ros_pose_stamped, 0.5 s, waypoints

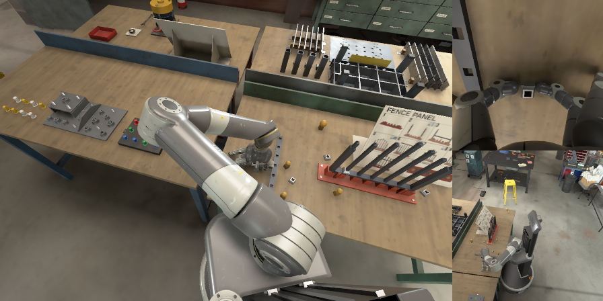R 437 -69 3, 2 4 -100, 42 91 5, 31, tips 0 -29 157, 30 125 157, 0 26 160, -30 124 157. Base. Head -10 58. Camera 7 145 887, 52 -9 -85, -17 -98 0
pose: {position: {x: 0.4373, y: -0.0687, z: 0.0035}, orientation: {x: 0.213, y: 0.977, z: 0.023, w: 0.005}}
gripper: {position: 0.0311}
thumb: {thumb_x: 0.0000, thumb_y: -0.0286, thumb_z: 0.1567}
index: {index_x: 0.0303, index_y: 0.1248, index_z: 0.1569}
middle: {middle_x: 0.0000, middle_y: 0.0258, middle_z: 0.1599}
ring: {ring_x: -0.0303, ring_y: 0.1244, ring_z: 0.1574}
base: {forward: 0.0000, left: 0.0000, turn_left: 0.000}
head: {pan: -0.176, tilt: 1.014}

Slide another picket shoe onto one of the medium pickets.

pose: {position: {x: 0.4379, y: -0.0679, z: 0.0023}, orientation: {x: 0.213, y: 0.977, z: 0.026, w: 0.005}}
gripper: {position: 0.0079}
thumb: {thumb_x: 0.0000, thumb_y: -0.0243, thumb_z: 0.1579}
index: {index_x: 0.0303, index_y: 0.1250, index_z: 0.1572}
middle: {middle_x: 0.0000, middle_y: 0.0177, middle_z: 0.1599}
ring: {ring_x: -0.0303, ring_y: 0.1246, ring_z: 0.1573}
